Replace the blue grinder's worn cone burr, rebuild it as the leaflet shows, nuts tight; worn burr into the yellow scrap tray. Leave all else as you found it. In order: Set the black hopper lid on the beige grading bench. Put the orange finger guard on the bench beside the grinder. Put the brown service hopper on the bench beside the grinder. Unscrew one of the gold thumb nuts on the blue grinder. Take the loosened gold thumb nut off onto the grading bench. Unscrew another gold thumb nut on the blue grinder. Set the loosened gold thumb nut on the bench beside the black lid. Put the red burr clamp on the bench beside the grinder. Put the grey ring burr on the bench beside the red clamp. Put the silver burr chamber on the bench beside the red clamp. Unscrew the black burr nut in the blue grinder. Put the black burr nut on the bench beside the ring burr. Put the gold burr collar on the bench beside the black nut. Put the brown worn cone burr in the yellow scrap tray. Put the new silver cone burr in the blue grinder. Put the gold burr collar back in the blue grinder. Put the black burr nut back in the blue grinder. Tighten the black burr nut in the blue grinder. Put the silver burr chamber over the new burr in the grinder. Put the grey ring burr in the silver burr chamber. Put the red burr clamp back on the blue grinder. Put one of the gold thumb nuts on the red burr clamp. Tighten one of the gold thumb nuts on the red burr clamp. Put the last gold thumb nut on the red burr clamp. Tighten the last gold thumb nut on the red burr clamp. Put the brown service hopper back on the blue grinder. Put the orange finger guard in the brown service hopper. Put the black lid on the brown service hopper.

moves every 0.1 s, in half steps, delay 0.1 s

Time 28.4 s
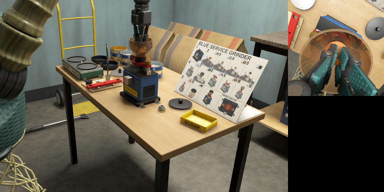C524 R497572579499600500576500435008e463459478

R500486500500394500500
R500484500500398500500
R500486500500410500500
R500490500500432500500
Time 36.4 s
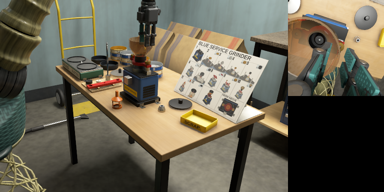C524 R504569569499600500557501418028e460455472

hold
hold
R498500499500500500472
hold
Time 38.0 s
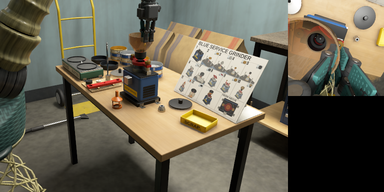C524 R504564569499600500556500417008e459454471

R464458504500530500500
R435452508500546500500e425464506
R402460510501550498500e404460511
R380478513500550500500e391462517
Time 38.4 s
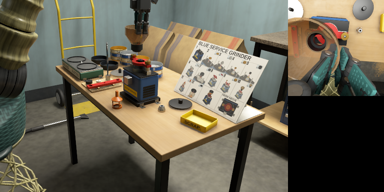C524 R495555570500600501533501406007e449449471

R374504512500548500500e390470525
R378530512499544502500e401480531
R389558512499540502500e414492540
R400580510499538502500e428502550
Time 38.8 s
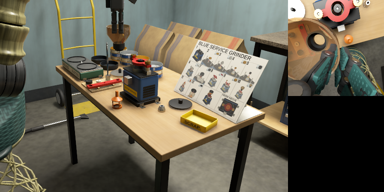C524 R468558573500600500498500400007e425442477

R418600508499534502500e446512559
R436612506500530500500e482518559
R452622503502528501500e514526561
R465626502502524501500e532532563
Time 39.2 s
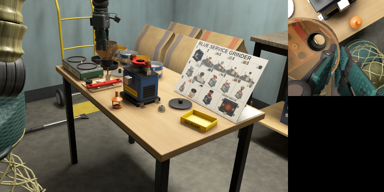C524 R451580575501600500473500404007e413444489

R478626500502522501500e540542569
R487620501502518501500e533546572
R491598501502512501500e521540563
R496570500502506501500
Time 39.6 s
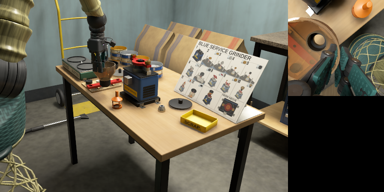C524 R447606575500600500459500409007e419453504

R498544499
R501528498
R501520498
R498518499
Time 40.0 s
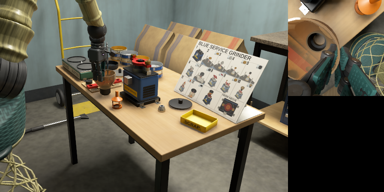C524 R447616575500600501457500410007e422458512

hold
R500504500
R500504500498500499500
hold
hold
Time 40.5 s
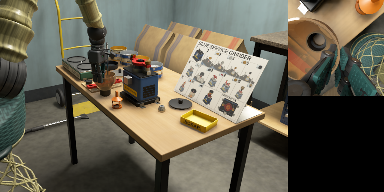C524 R447617575500600501457501410007e423459513

R500500500500500500500
hold
hold
hold
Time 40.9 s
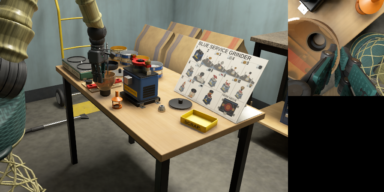C524 R447617575500600501457501410007e423459513

hold
hold
hold
hold
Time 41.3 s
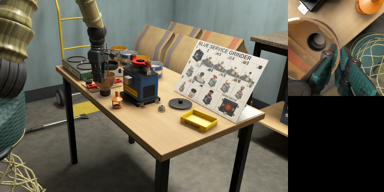C524 R447617575500600501457501410007e423459513

R500500500500500500520
hold
hold
hold
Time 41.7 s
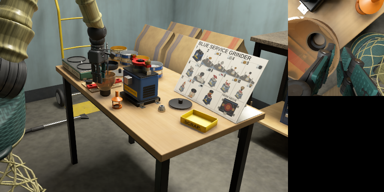C524 R447617575500600501457501410026e423459513

hold
R500490500
R500474500498500499500
R503456499498510499500
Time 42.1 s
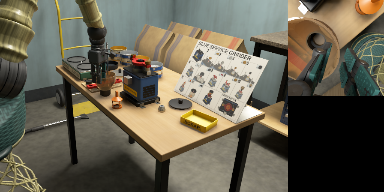C524 R447616575500600501457501410028e423458513

R505440498500524500503e488472459
R527424497500544500500e491468450
R559416492500564500500e496470449
R585418489500572500500e504476456
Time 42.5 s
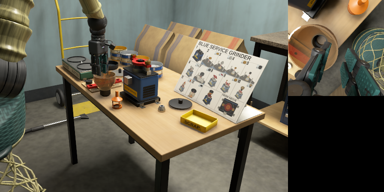C524 R449604574500600501442500419031e419453505

R603428487498570499505e504486472
R614440487498566499500e502496490
R616448486498564499500e503502503
R621456486498568499500e507508515
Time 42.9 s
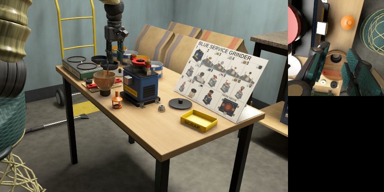C524 R470588571500600500409500459036e420449498

R623466484499570497500e512516526
R614480485499574497500
R597492487499578497503
R565502492499568497500
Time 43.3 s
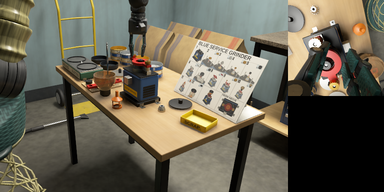C524 R496580568499600500401499511036e423452502

R531510497499548497500e501516526
R511510500501526498500e506506507
R503504499501510498500e502500501
hold
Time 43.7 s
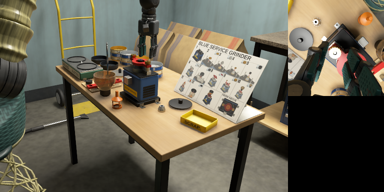C524 R506581566500600500412500547039e424456508

R497500501
hold
R500508500
R500518500
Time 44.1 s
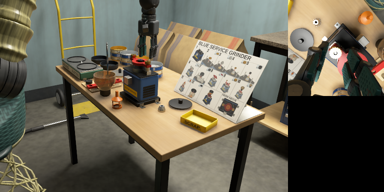C524 R506581566500600500412500548039e424456508

R500526500
R500530500
R500528500
R500522500
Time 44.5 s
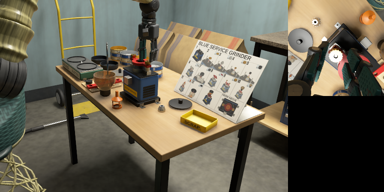C524 R506586566500600500412500548039e426458510

R500514500
hold
hold
R498498499500500500481
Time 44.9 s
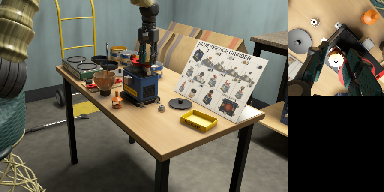C524 R506589566500600500412500548039e427459512

hold
hold
hold
R499500502
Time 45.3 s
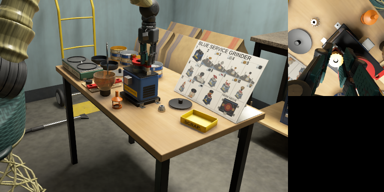C524 R506589566500600500412500548023e427459511

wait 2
R499500502500470500490
R499500502500436500500
R500500500502410501500e563486440
R499500502501392503500
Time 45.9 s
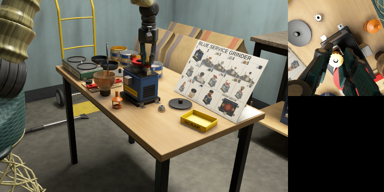C524 R506589566501600499402501519023e430458508

R499500502501382503500e586492423
R499498502501380503500
R499498502501380503500
R497498501500380504500e592514426
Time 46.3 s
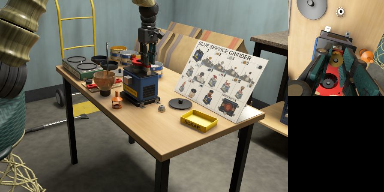C524 R506589566502600500422501437023e446456494

R497498501500382504500
R497498501500382504500
R497498501500382504500e589536433
R497496501500380504500
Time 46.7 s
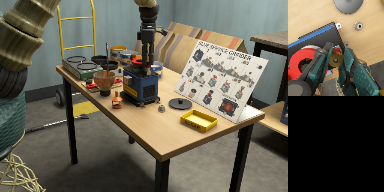C524 R506590566501600500500500400023e463459480

R497496501499382502500e585546440
R497496501499382502500
R498496499501382503500
R498496499501382503500
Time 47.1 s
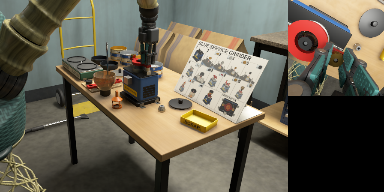C524 R506590567500600500578500438023e481469467

R498496499499382502500e564554460
R500496500499382502500
R500494500501386503500e553554467
R500494500501388503500
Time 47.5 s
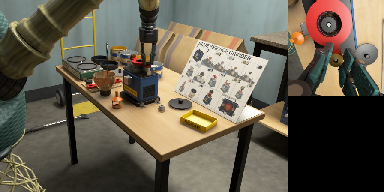C524 R506590567500600499598500522023e494479459

R501494498499388502500e541550475
R502494501499388502500
R502494501499390502500e534546483
R502494501500392500500
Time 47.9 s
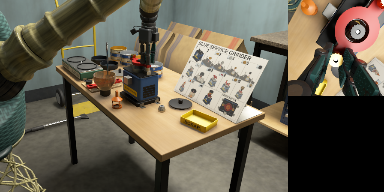C524 R505590566500600500549500587023e503490454

R502494501500392500500e526540486
R502494501500392500500
R502494501500392500500e521538489
R502494501500392500500
